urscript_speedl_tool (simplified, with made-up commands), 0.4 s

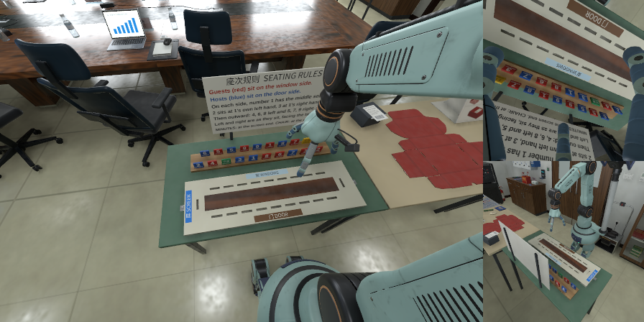R 203 431 317, 0 100 0, -100 0 -7, 142, tips 0 -82 147, 71 41 147, -71 41 147. Base. Camera 719, 0 83 55, 100 0 0

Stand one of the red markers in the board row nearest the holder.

speedl(in_tool([-0.019, 0.025, 0.013, 0.00, 0.00, 0.09]), a=5)
rq_move(7)
set_thumb([0.000, 0.017, 0.000])
set_index([-0.015, -0.007, 0.000])
set_middle([0.015, -0.007, 0.000])
set_base([0.001, -0.001, 0.000])
